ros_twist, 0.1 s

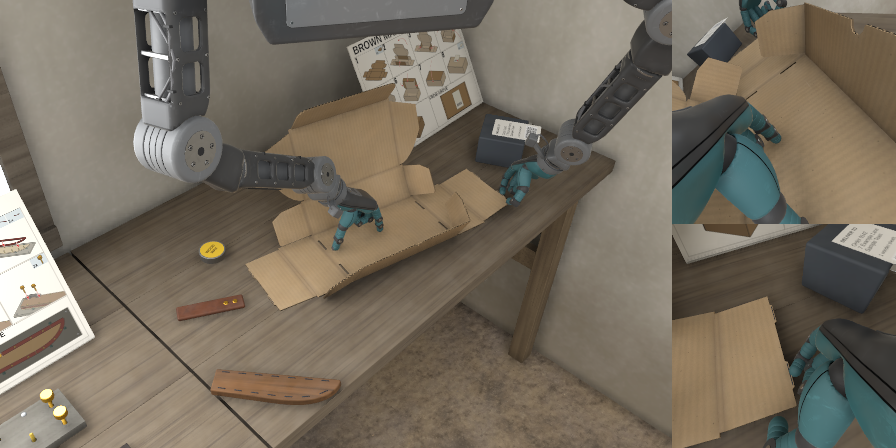R 173 -396 27, -18 50 -85, 93 -18 -31, 29, tips 16 17 107, 16 78 108, 6 43 75, -10 40 67. L 138 -49 13, 1 -1 -100, -34 94 -1, 70, tips 16 13 123, 16 -102 125, 6 -43 74, -10 -40 66. Base. Camera -913 240 966, 74 -17 -65, -21 -98 1

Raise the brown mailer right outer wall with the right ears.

right_twist: {linear: {x: -0.009, y: 0.015, z: 0.054}, angular: {x: 0.00, y: 0.00, z: 0.00}}
right_gripper: {position: 0.027}
right_thumb: {thumb_x: 0.000, thumb_y: 0.000, thumb_z: 0.000}
right_index: {index_x: 0.000, index_y: 0.000, index_z: 0.000}
right_middle: {middle_x: 0.000, middle_y: 0.000, middle_z: 0.000}
right_ring: {ring_x: 0.000, ring_y: 0.000, ring_z: 0.000}
left_twist: {linear: {x: 0.000, y: 0.000, z: 0.000}, angular: {x: 0.00, y: 0.00, z: 0.00}}
left_gripper: {position: 0.055}
left_thumb: {thumb_x: -0.005, thumb_y: -0.012, thumb_z: -0.003}
left_index: {index_x: 0.000, index_y: 0.000, index_z: 0.000}
left_middle: {middle_x: 0.000, middle_y: 0.000, middle_z: 0.000}
left_ring: {ring_x: 0.000, ring_y: 0.000, ring_z: 0.000}
cmd_vel: {linear: {x: 0.000, y: 0.000}, angular: {z: 0.00}}
